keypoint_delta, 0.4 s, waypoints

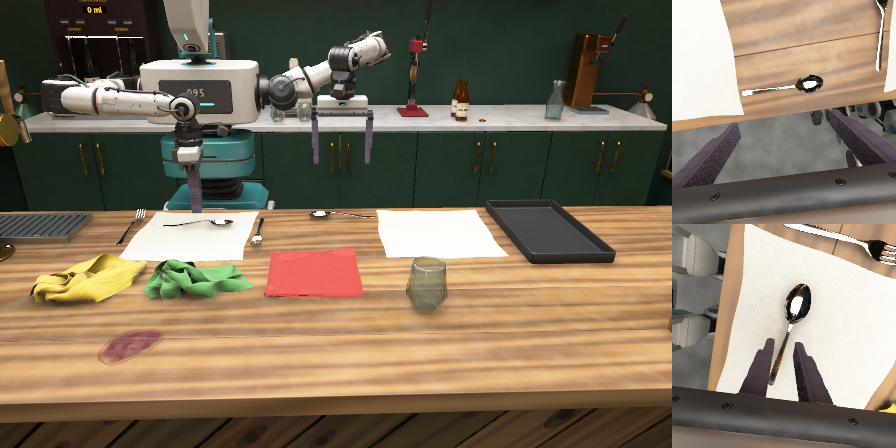R -363 484 1211, 0 100 0, 16 0 -99, 28. L 18 380 1306, 0 100 0, -100 0 -3, 128. Base. Camera 1463, 0 40 91, 100 -1 0

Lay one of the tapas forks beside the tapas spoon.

R449493492479500491521499509 L500500500 B500500500
